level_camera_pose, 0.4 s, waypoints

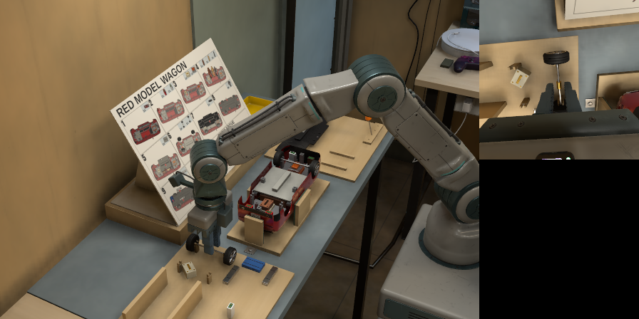R -75 939 1037, -1 100 1, 47 -1 88, 17. Camera 983, -1 57 82, 100 2 0
R481735509499600501547499588017

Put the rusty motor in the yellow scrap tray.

R485721512500600501530500595030
